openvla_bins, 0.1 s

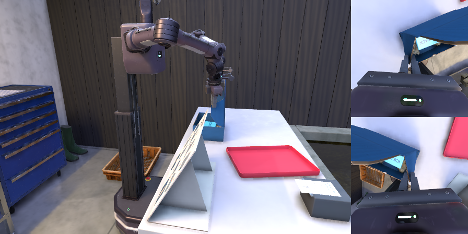R 206 -67 1218, 6 85 53, 22 50 -84, 7. L 271 -157 1491, -5 99 9, -62 4 -78, 7. Base. Camera 1342, -2 -95 -31

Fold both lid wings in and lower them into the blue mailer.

126 128 131 134 140 131 15 125 130 126 122 115 126 15 128 128 128
